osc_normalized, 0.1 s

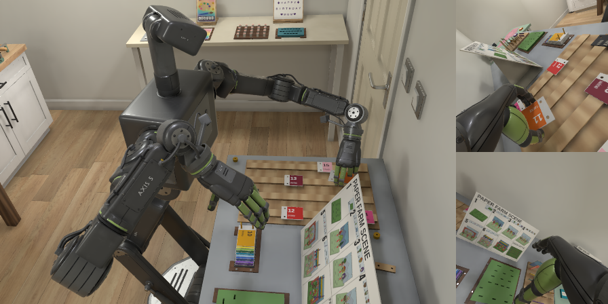R 301 -307 420, 0 0 -100, 100 0 0, 96, tips 15 -12 123, 21 106 124, 4 106 125, -13 107 122, -28 104 102. L 503 222 89, 1 -1 -100, 8 100 -1, 55, tips 15 -11 124, 24 -81 126, 6 -81 125, -10 -41 60, -21 -40 54. Base. Camera 506 -874 1069, -27 73 -63, 95 30 -7

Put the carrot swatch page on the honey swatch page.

[0.000, 0.000, 0.000, 0.000, 0.000, 0.000, -1.00, 0.000, 0.000, 0.000, 0.000, 0.000, 0.000, 0.000, 0.000, 0.000, 0.000, 0.000, 0.000, 0.000, 0.000, 0.000, -0.109, -0.124, 0.007, 0.002, -0.005, -0.137, 0.17, 0.000, 0.000, 0.000, 0.000, 0.000, 0.000, 0.000, 0.000, 0.000, 0.000, 0.000, 0.000, 0.000, 0.000, 0.000, 0.000, 0.000, 0.000]
